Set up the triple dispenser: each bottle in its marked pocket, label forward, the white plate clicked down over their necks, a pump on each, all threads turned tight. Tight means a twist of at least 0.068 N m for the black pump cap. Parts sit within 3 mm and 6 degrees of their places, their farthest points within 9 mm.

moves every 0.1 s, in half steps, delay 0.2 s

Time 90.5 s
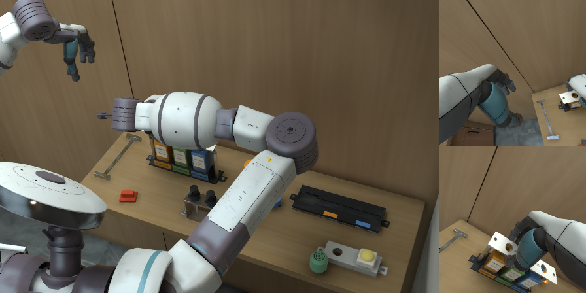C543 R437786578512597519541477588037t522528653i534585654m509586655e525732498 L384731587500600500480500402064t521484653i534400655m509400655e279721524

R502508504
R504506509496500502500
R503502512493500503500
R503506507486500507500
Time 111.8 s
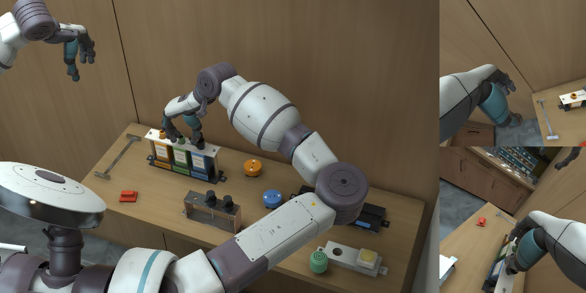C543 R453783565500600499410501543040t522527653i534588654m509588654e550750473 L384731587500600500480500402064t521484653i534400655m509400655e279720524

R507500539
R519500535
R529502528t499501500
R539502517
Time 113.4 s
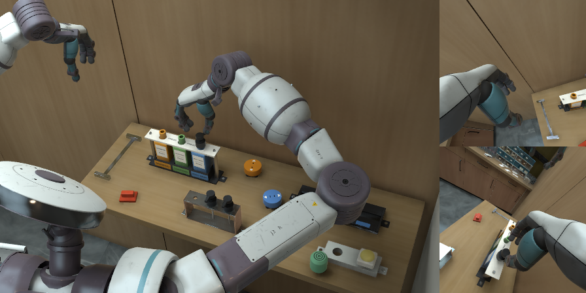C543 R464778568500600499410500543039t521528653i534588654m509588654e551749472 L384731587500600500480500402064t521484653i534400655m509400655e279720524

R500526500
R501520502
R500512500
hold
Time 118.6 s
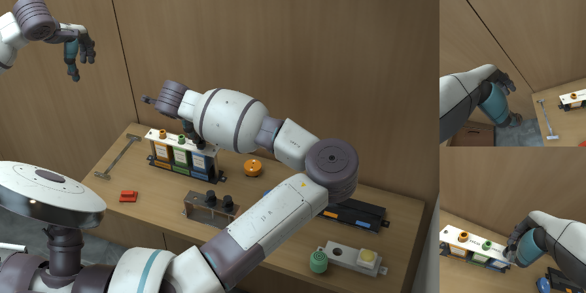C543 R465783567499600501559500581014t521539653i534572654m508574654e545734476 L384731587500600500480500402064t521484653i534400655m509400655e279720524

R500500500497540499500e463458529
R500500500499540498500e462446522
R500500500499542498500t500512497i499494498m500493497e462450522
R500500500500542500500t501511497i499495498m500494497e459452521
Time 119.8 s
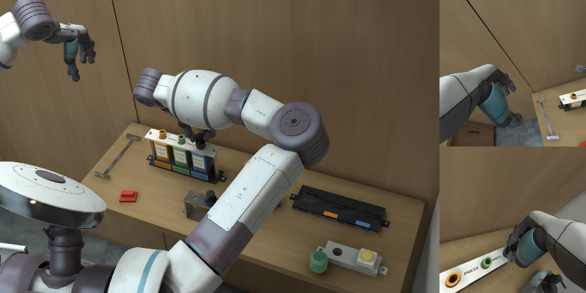C543 R465783567499600501596500528014t519539653i533571654m509575654e528717488 L384731587500600500480500402064t521484653i534400655m509400655e279720524

Rt500499500i500501500m500501500
Rt500499500m500501500
Ri500501499m500501499
Rt500499500i500502500m500501500
Rt500495500i500506500m500506500
Rt502491500i500514500m500510500
Rt502490500i500515500m500511500
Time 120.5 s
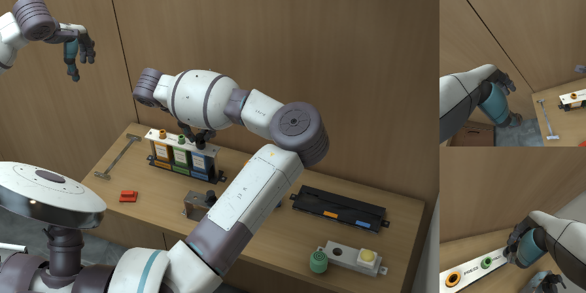C543 R465783567499600501596500528018t518536653i534573654m509577654e528717488 L384731587500600500480500402064t521484653i534400655m509400655e279720524

Rt502494500i500510500m500507500
Rt501499500
Rt501501500
hold
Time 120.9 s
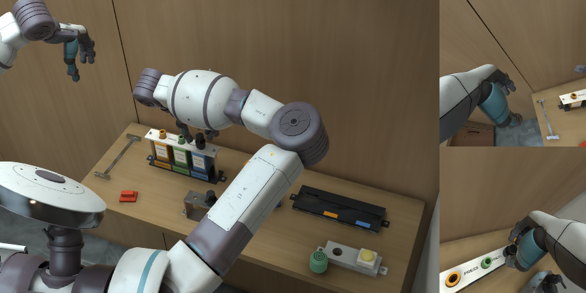C543 R465784567499600501596500528041t520527653i534588654m509588655e528717488 L384731587500600500480500402064t521484653i534400655m509400655e279720524

hold
R500496500
R500488500
R500480500
R500476500
R500476500
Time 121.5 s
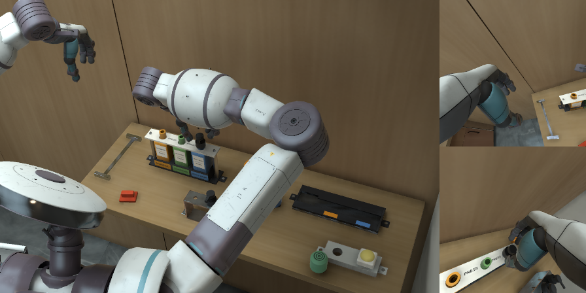C543 R465782567499600501596500528040t521528653i534588654m509589655e528717488 L384731587500600500480500402064t521484653i534400655m509400655e279720524

R500480500e495480494
R500488500500480500500e502468477
R500494500500448500500
R501498497500424500500
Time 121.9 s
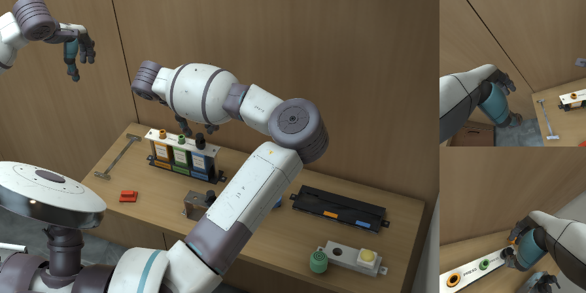C543 R465777567499600501595500530040t521528653i534588654m509589655e527713487 L384731587500600500480500402064t521484653i534400655m509400655e279720524

R504500498500416500500
R502500499501414502500e570540434
R500500500501414502500
R500502500501414502500
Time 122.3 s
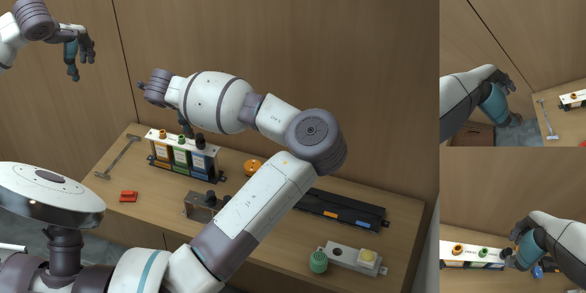C543 R465777567500600499566500575040t521528653i534588654m509589655e536712477 L384731587500600500480500402064t521484653i534400655m509400655e279720524

R500500500501414502500e555552443
R502498499502416504500
R503500501502418504500
R503500501502420504500e525544477
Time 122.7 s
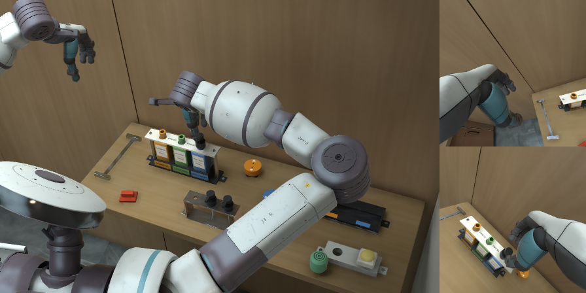C543 R465777567501600499508501600040t521528653i534588654m509589655e548722465 L384731587500600500480500402064t521484653i534400655m509400655e279720524

R501500502501422502500
R501502502501432502500
R500508500499462503500e506528504
R501518497
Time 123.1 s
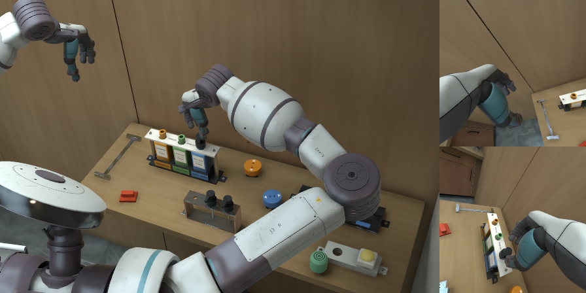C543 R465777567501600499452501588040t521528653i534588654m509589655e553730459 L384731587500600500480500402064t521484653i534400655m509400655e279720524

R501524497
R501524497
R502520499
R500514500
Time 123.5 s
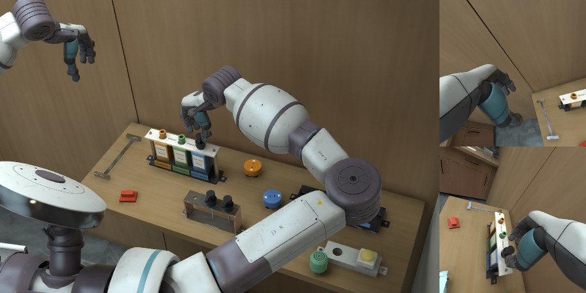C543 R465781566500600499443501582040t521528653i534588654m509589655e554734460 L384731587500600500480500402064t521484653i534400655m509400655e279720524

hold
hold
hold
R500500500
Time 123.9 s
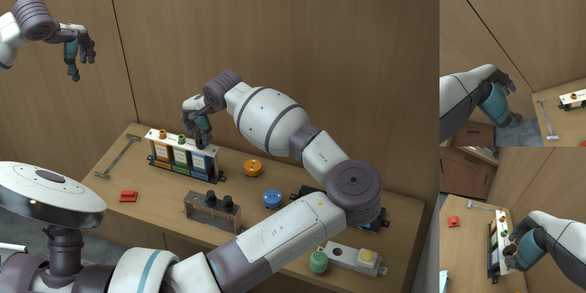C543 R465783566500600499443501582040t521528653i534588654m509589655e555735460 L384731587500600500480500402064t521484653i534400655m509400655e279720524

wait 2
Rt500502500i500499500m500497500
Rt500505500i500497500m500495500
Rm500495500
Rt500504500i500497500m500495500
Rt500504500i500497500m500495500
Ri500497500m500495500
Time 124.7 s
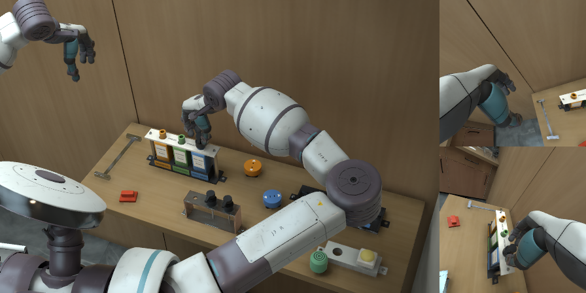C543 R465783566500600499443501582032t521532653i534586654m509584655e555735460 L384731587500600500480500402064t521484653i534400655m509400655e279720524

Rt500504500i500497500m500495500
Rt500503500i500497500m500495500
Rt500504500i500497500m500495500
Rt500504500i500497500m500495500
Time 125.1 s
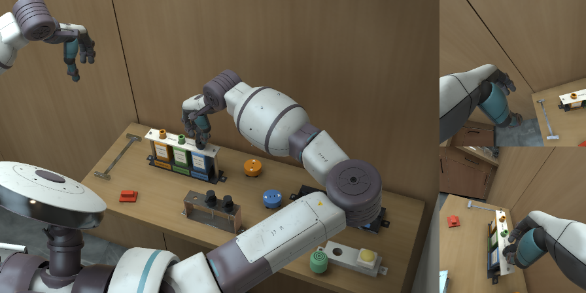C543 R465783566500600499443501582024t521536653i534582654m509578655e555735460 L384731587500600500480500402064t521484653i534400655m509400655e279720524

Rt500499500i500496500m500500499
Rm500500499
Ri500496501
Ri500496500
Ri500496500
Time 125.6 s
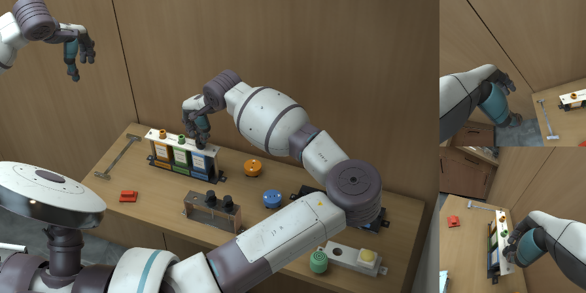C543 R465783566500600499443501582020t521536653i534578654m509576654e555735460 L384731587500600500480500402064t521484653i534400655m509400655e279720524

Ri500494500
hold
Rt501506499i499499499m500498499
Rt501512497i499498498m499496498
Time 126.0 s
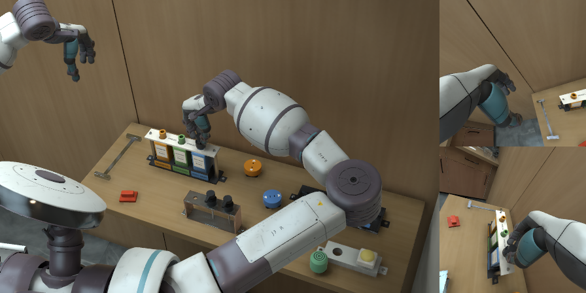C543 R465783566500600499443501582019t521536653i534574655m509576654e555735460 L384731587500600500480500402064t521484653i534400655m509400655e279720524

Rt502517496i499496498m499494498
Rt501513497i499494498
Rt501509498
hold
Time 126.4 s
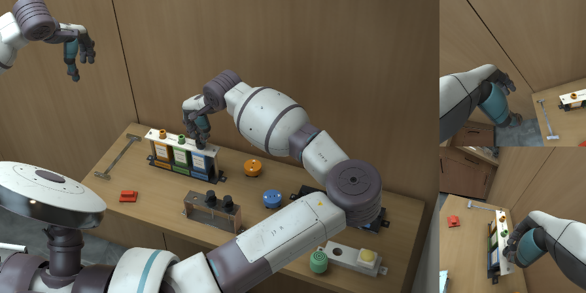C543 R465783566500600499443501582015t521539653i534574655m509575654e555735460 L384731587500600500480500402064t521484653i534400655m509400655e279720524

hold
R500500500500510500500
R500500500500520500500
R499500498499530498500
R500500500499538498500t502510497i499494498e497484499
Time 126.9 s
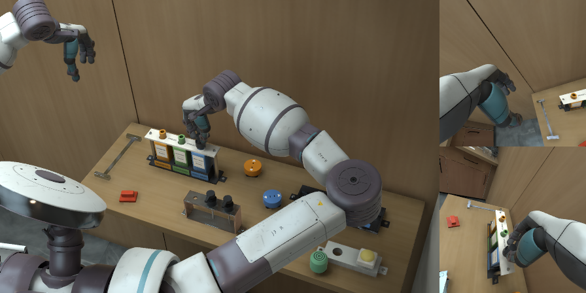C543 R465783566499600499446501584014t521539653i534574655m509574654e555735459 L384731587500600500480500402064t521484653i534400655m509400655e279720524

R500500500500542500500t503512497i499493498m500494498
R500500500502542499500t503514496i498492497m500493497
R500500500502542499500t505514496
R500498500500542500500t507514496e487484515
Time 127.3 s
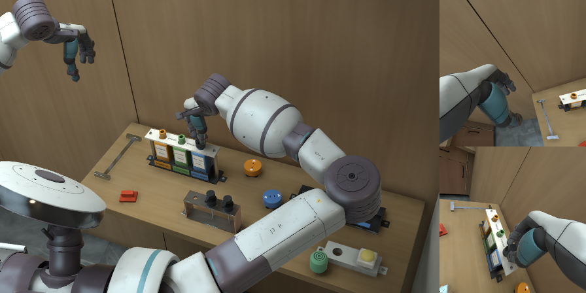C543 R465783566499600498469501595014t519539653i534573654m509575654e554731459 L384731587500600500480500402064t521484653i534400655m509400655e279720524

R500500500500532500500t510514497m499492497
R500500500500492500500
Rt509514497i499494498m499492497
hold
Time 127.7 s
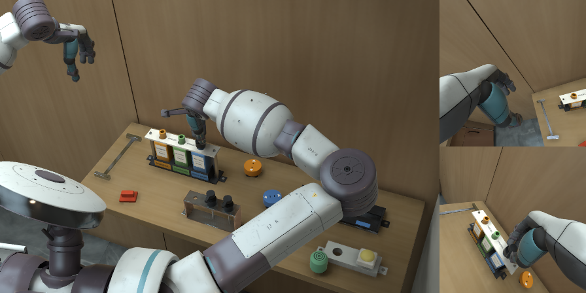C543 R465784566499600499496501600013t513540652i534572654m509576654e552728461 L384731587500600500480500402064t521484653i534400655m509400655e279720524

hold
hold
Rt505510498i499495499m500495498
Rt501503500i500499500m500499500
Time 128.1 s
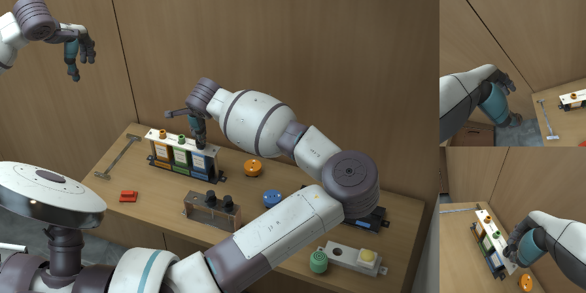C543 R465783566499600499487501599013t515540652i534572654m508575654e553729460 L384731587500600500480500402064t521484653i534400655m509400655e279720524

Rt500499500i500501500m500501500
hold
Rt501499500i500501500m500501500
Rt501499500i500501500m500501500
Rt501497500i500504500m500503500
Rt504492500i500511500m500507500
Rt506487501i499515500m500510500
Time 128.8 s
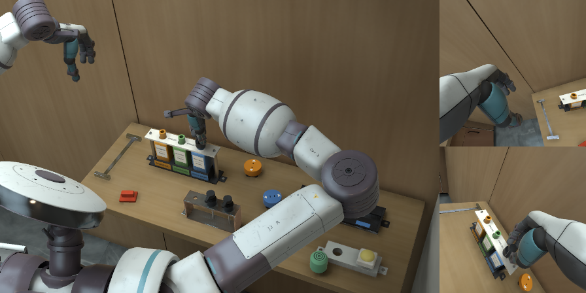C543 R465783566499600499488501599017t514538652i535574655m509577655e553729460 L384731587500600500480500402064t521484653i534400655m509400655e279720524

Rt505491501i499511500m500509500
Rt504495501i499505500
Rt503498500
R500500500t503499500
